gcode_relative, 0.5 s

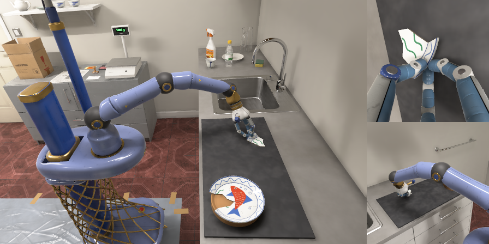R 760 101 33, 40 -38 -84, -60 58 -55, 3, tips 0 -11 147, 7 5 146, -7 5 146. Base. Camera 523 -814 767, -8 82 -57, 100 5 -7

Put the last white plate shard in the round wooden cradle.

G91 G1 X0.4 Y0.3 Z10.5 A0.0 B0.0 C0.0 S0.0
M100 (thumb) 0.0 1.3 0.1
M100 (index) -3.0 -1.0 0.0
M100 (middle) 1.6 -1.2 0.1
